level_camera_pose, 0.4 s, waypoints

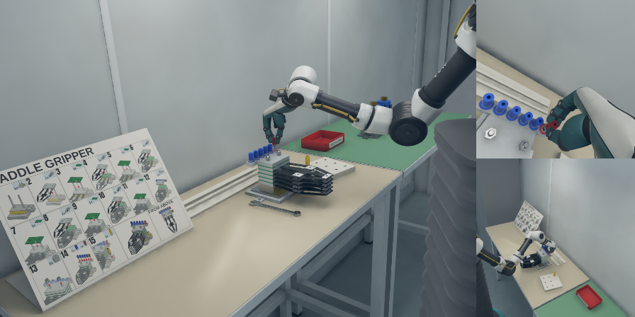R 90 390 1293, -2 100 3, -66 -4 75, 5, tips 15 35 125, 24 55 126, 7 55 126, -10 43 56, -22 42 51. Base. Camera 1394, -2 33 94, 100 7 0
R523597573498600503434496575005t500500500i500500500m500500500r500500500l500500500 B500500500

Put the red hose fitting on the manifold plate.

R522598573498600504434495575000t501515495i499493497m499492496
